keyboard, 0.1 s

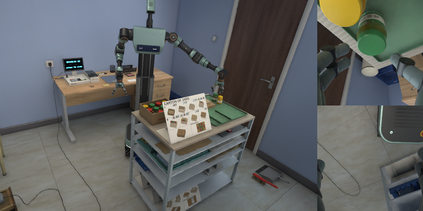R -345 949 2104, 1 100 0, 98 -1 18, 126, tips 0 -75 146, 12 74 147, -12 74 147. L 672 778 1995, 3 94 34, -100 0 7, 56, tips 0 37 145, 12 -36 147, -12 -36 146. Base. Camera 1751, 4 45 89, 100 -9 0

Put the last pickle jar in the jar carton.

L> a1 f8 x10
